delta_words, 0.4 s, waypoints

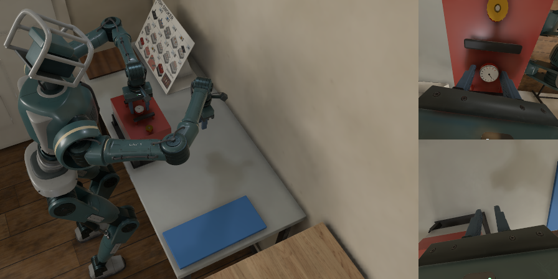R 12 1323 1157, 0 100 0, 46 0 -89, 28. L -246 1332 1238, -1 100 1, -94 -1 -35, 54. Base. Camera 2319, 2 78 63, 100 -3 0

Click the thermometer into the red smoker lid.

R down 1 tipaway 0 L up 20 away 5 tipright 1 B500500500
